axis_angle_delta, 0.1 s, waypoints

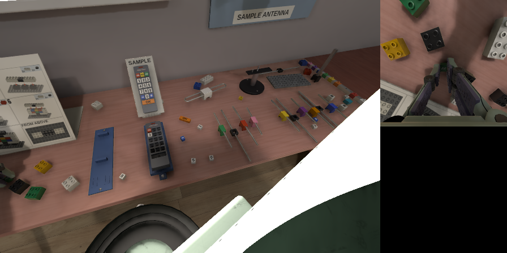R 698 304 26, 0 0 -100, -19 98 0, 13. Base. Camera 218 -44 495, 51 -37 -78, -58 -81 0

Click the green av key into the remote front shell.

position: 0.0 -0.1 2.3; gripper: 0.8
base: 0.1 -0.1 0.0
